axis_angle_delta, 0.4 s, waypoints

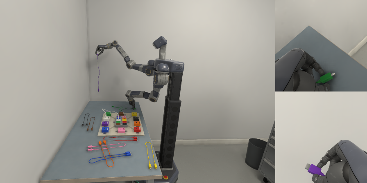R 676 -436 1418, 49 13 -86, 86 8 50, 6, tips 16 31 125, 16 59 126, 6 44 65, -10 42 58, -21 41 53. L 240 -288 817, -13 3 -99, 25 97 0, 12, tips 15 -28 125, 15 -66 125, 7 -45 66, -10 -42 58, -21 -40 53. Base. Camera 397 1345 1485, -11 -96 -27, -99 10 5

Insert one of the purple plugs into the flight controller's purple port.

right position: -0.2 1.2 -0.1; rotation: 0.01 0.74 0.67 0.7; gripper: 0.0; thumb: 0.0 0.7 -0.2; index: 0.1 -0.7 -0.2; middle: 0.0 0.0 0.0; ring: 0.0 0.0 0.0; little: 0.0 0.0 0.0
left position: 0.0 0.0 0.9; thumb: 0.0 0.2 0.0; index: 0.0 -0.1 0.0; middle: 0.0 0.2 0.7; ring: 0.0 0.2 0.5; little: 0.0 0.0 0.4
base: 0.0 0.0 0.0
